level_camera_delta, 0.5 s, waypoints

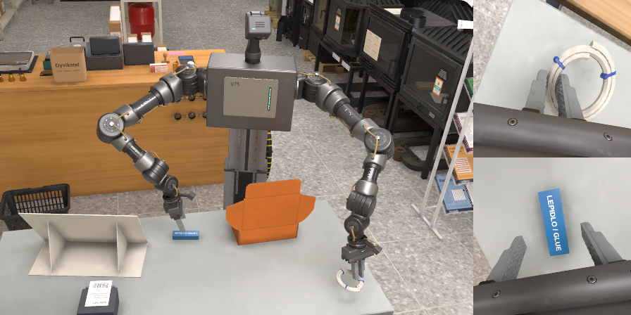R -175 1264 1537, 29 96 2, 9 0 -100, 75. L 494 1254 1255, 13 96 -26, -90 0 -44, 16. Base. Camera 2162, 2 52 85, 100 -4 0

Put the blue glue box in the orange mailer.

R509519500500500500500 L499499501500500500494 B500500500
